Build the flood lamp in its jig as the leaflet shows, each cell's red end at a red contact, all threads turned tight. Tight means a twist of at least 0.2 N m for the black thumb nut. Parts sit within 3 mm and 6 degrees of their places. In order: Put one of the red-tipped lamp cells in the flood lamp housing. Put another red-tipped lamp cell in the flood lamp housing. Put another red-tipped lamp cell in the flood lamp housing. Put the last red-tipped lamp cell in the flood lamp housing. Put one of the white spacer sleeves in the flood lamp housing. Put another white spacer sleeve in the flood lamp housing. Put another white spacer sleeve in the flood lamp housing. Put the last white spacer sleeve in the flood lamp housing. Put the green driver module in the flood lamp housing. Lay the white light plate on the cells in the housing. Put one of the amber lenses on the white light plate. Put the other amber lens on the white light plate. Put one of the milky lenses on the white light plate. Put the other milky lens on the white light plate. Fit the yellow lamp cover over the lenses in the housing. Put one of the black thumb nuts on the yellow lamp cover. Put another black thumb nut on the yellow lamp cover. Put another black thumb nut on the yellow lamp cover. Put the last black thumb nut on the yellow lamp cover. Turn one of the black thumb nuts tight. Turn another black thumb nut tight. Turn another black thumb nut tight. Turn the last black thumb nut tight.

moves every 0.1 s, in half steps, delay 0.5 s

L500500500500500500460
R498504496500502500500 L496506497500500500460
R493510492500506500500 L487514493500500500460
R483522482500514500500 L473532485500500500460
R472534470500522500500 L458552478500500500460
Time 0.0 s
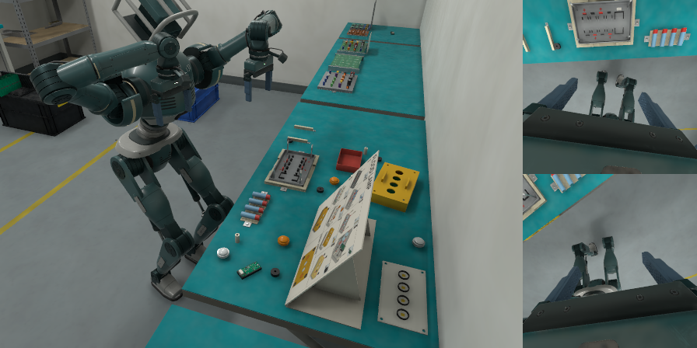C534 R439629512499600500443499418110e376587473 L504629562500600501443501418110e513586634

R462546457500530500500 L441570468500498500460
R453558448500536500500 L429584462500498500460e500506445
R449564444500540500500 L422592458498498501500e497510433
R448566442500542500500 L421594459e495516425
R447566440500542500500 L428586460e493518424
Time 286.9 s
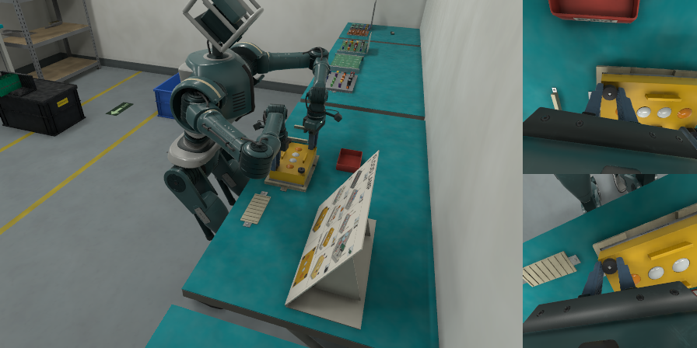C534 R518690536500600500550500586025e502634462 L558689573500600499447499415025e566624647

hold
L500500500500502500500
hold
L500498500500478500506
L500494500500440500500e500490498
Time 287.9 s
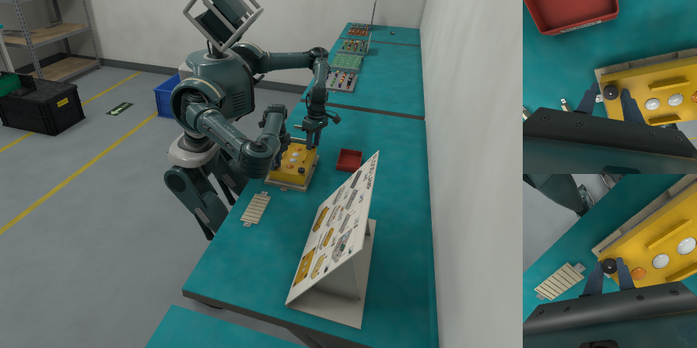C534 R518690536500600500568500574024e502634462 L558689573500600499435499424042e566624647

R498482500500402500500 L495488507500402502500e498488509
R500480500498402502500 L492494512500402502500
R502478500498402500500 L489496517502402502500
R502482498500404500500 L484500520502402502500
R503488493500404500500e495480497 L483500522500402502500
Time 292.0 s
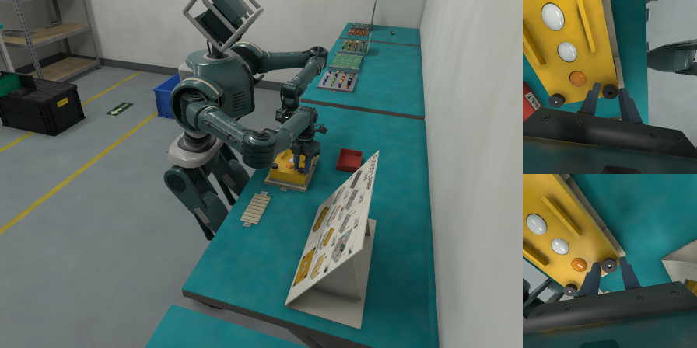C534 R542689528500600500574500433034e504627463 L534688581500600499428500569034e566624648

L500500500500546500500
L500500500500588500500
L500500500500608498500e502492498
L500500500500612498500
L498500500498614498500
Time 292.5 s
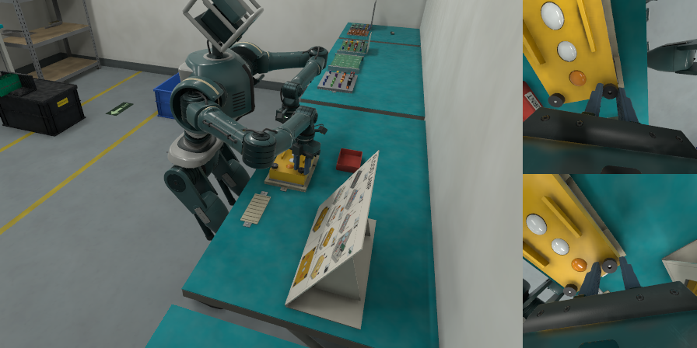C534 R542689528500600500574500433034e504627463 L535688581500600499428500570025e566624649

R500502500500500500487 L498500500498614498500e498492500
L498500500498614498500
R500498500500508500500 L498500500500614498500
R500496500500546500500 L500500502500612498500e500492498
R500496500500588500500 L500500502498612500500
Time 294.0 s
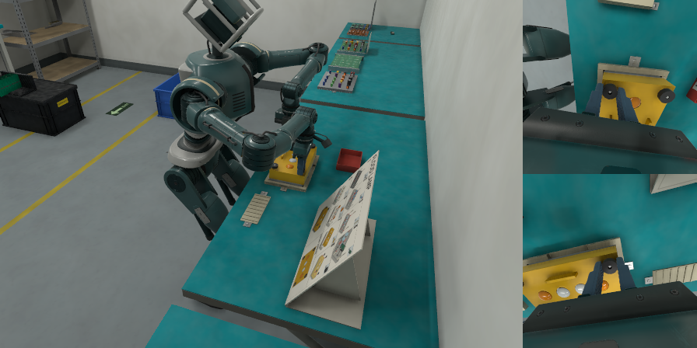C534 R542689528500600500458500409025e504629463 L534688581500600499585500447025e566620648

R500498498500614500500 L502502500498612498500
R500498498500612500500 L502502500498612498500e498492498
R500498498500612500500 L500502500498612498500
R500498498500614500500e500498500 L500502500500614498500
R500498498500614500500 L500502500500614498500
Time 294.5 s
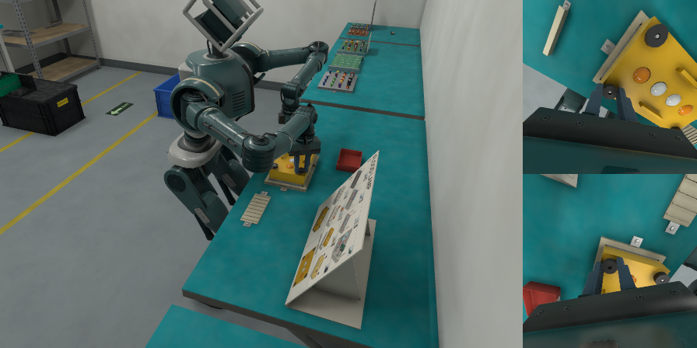C534 R542689528500600500400500491025e504630463 L534688581499600500497500400025e566618647

R500498498500614500500 L500502500498606498500
R502498498500614500500 L500502500498568498500
R502498498500612500500 L500502500500524500510
R500498498500612498500 L500502500500504500508
R500498500500614498500 L500500498500492500500
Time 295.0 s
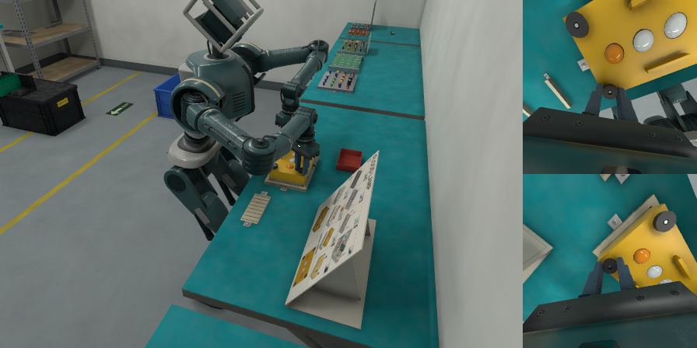C534 R542689528500600500441500581025e503632463 L534688581500600500412500452025e566617647

R500498500502614500500 L500498500500452500500e500496500
R500498500502612500500 L500500500500412500500
R500500500500612500500 L500500500500392502500
R500500500500606500500 L500500500500388502500e500502502
R500500500500566500500 L500500500502386502500
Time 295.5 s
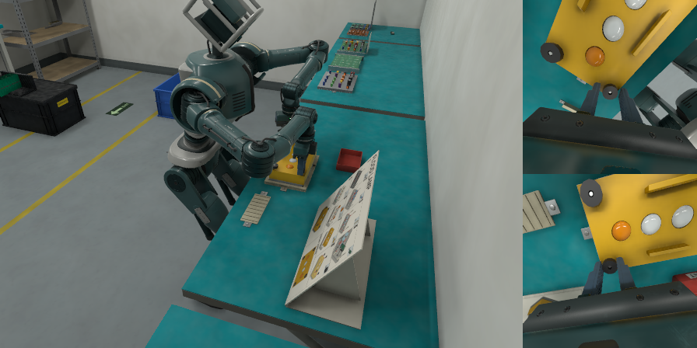C534 R542689528500600500541500591025e503634463 L535688581500600500401500490033e566617647

R500500500500524500510 L500500500502388502500
R500500500500504500508 L500500500500388502500
R500500500500492500500 L500500500500386500500e498504502
R500500500500454500500e502494500 L500500500500386500500
R500498500500412500500 L500498500500388502500
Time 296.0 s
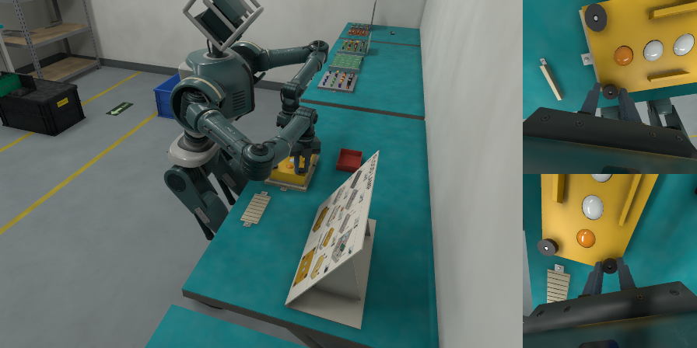C534 R542689528500600500599500517025e503637463 L535688581500600499442499419033e566617648

R500498500500390500500 L500498500500388502500
R500502500500386500500 L500502500500386502500
R500500500500388500500 L500500498500388502500e500504500
R500500500500388500500 L500500500502386502500
R500500500500388500500e499486496 L500500500502388502500
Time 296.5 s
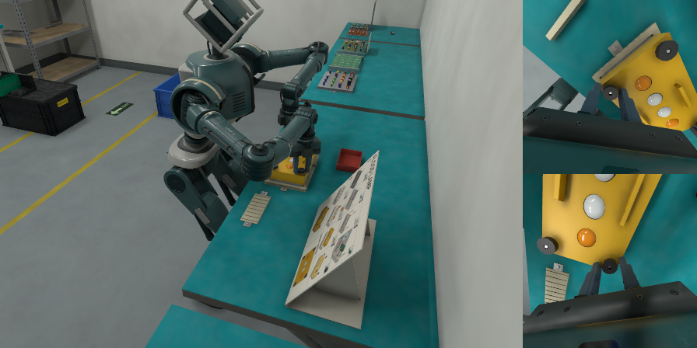C534 R542689528500600500594500534033e503637463 L535688581500600499540499409033e566618648

R500500500500386500500 L500500500500386502500
R500500500500386500500 L500500500500386500500
R500500500498386500500 L500500500502386500500e502502502
R500500500498388500500 L500500500500388502500
R500500500500396500500 L500500500500396502500
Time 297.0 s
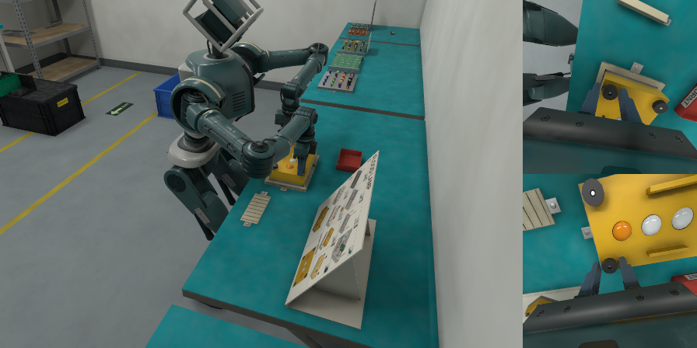C534 R542689528500600500518500598033e503634463 L534688581500600500599500489033e566620648

R500500500500434500500 L500500500500434502500
R500500500500476500500 L500500500502476500500
R500500500500496500500
L500500500500500500500
R500500500500492500500 L500500500500492500500
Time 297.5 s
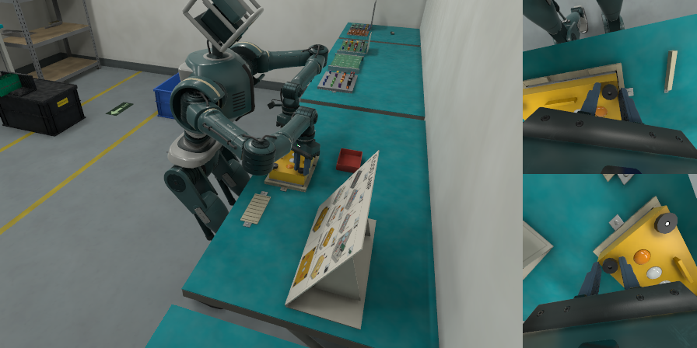C534 R542689528500600500424500566033e503632463 L535688581500600499560501580033e566622648

R500500500500454500500 L500500500500454500500e500498500
R500500500500412500500 L500500500500412502500
R500500500500392500500 L500500500500392502500
R500500500500388500500e500488500 L500500500500388502500e498502500
R500500500498388500500 L500500500500388502500
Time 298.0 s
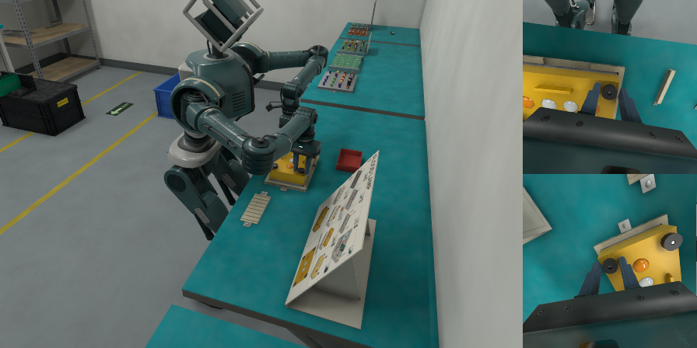C534 R542689528500600500413500549033e503632463 L535688581500600500542500591033e566622648

R500500500498388500500 L500500500502396500500
R500500500500388500500 L500500500502434500500
R500498500500386500500 L500500498500474500487
R500500500498386500500
R500500500498388500500 L500500500500508500500
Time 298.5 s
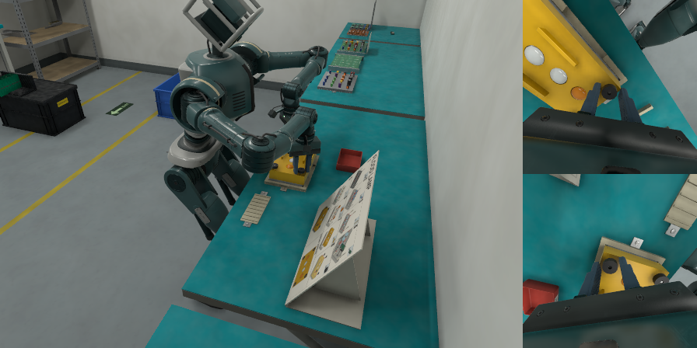C534 R542689528500600500406500467033e503630463 L535688581500600499460500592033e566623649

R500500500500388500500 L500500502500548500500
R500500500500386502500e502488502 L500500502500590500500
R500500500498388500500 L500500502500608498500e500492498
R500500500498396500500 L500500502500612498500
R500500500500434500500 L500500502500614498500e500490498
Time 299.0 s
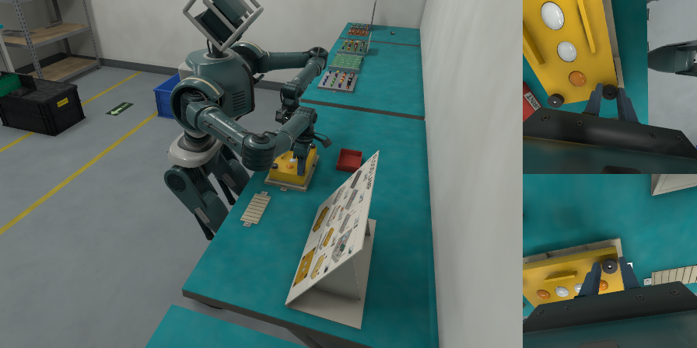C534 R542689528500600500481500402033e503629463 L535688581500600499428500569025e566624648

R500500500500474500487 L500500502498614498500
L500500500498612498500e500488500
R500498502500508500500 L500500500498614498500
R502498502500548500500 L500500500498612498500
R500498500500588500500 L500500500498612498500
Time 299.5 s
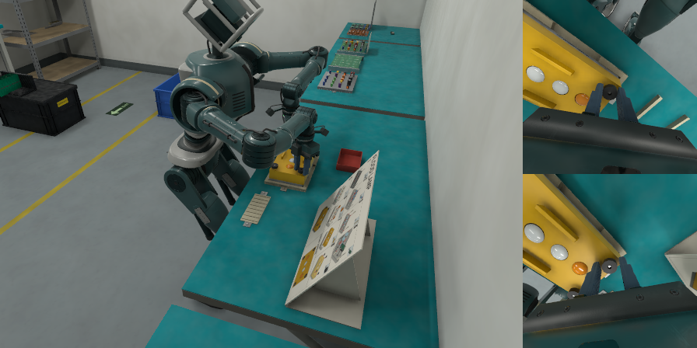C534 R542689527500600500571500429033e504627463 L534688581500600500504500600025e566623648

R500498500500608500500 L500500500500614498500
R502498500502612500500 L500500500500612498500e499490496
R502498500502614498500e500502502 L500500500500612498500
R502498500500614498500 L500500500500614498500
R502498500500614500500 L500500500500614498500
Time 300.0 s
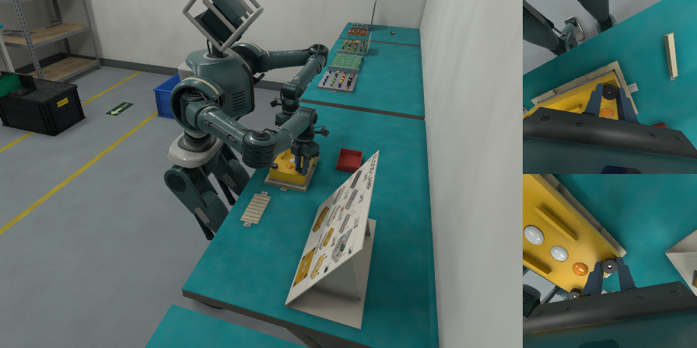C534 R541689528500600500557500418025e504627463 L535688581500600500588500547025e566621648

R502498500502614500500 L500500500498614500500
R502498500502614498500 L500500500498614500500
R502498498500614498500 L500500500500614498500e499492496
R500500498500612500500e500500500 L500500500500612498500
R500500498500612500500 L498500500498612498500
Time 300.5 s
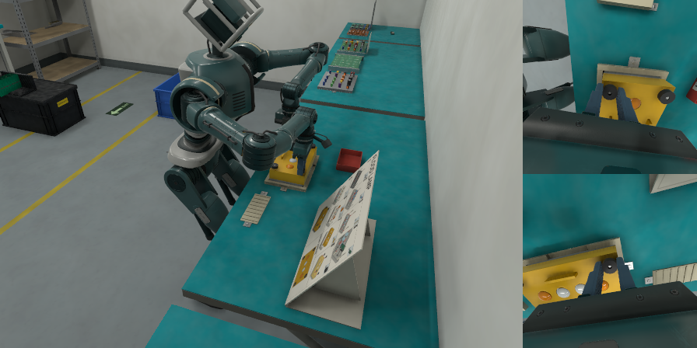C534 R541689528500600500458500409025e504628463 L535688581500600500585500447025e566619647

R500500498500614500500 L498500500498614498500
R500500498500614498500 L498500502498614498500
R500500498500614498500 L498500502500614498500e500492500
R500500498500612500500 L500500502500612498500
R500500498500614500500 L500500502500612498500
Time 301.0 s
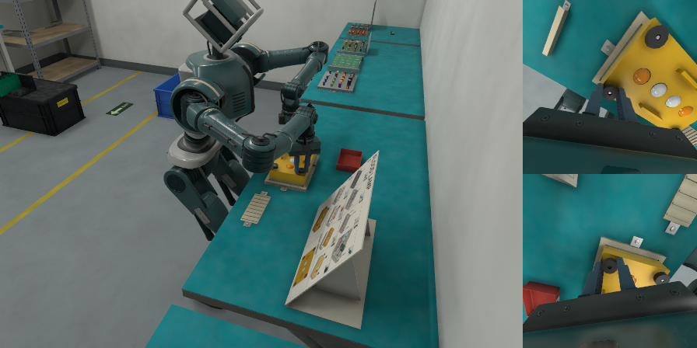C534 R542689528500600500400500490025e504630463 L535688581500600500498500400025e566618647

R500500498500614500500 L500500502500606500500e500492500
R500500498500614500500 L500500502500568500500
R500500498500614500500 L500500502502526500510
R498500498500614500500 L500500502502504500508
R498500498502612500500 L500500500500492500500
